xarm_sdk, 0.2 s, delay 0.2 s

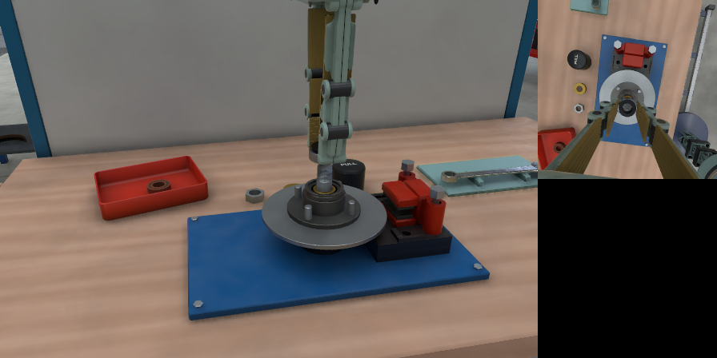R 651 -457 171, 0 0 -100, -100 0 0, 40. Camera 144 -305 372, 89 -14 -44, -16 -99 -3
arm.set_servo_cartesian([651.2, -457.0, 170.9, -180.0, 0.0, -89.8])
arm.set_gripper_position(195)

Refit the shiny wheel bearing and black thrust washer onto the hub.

arm.set_servo_cartesian([651.1, -457.0, 153.2, -179.8, -0.1, -89.8])
arm.set_gripper_position(177)
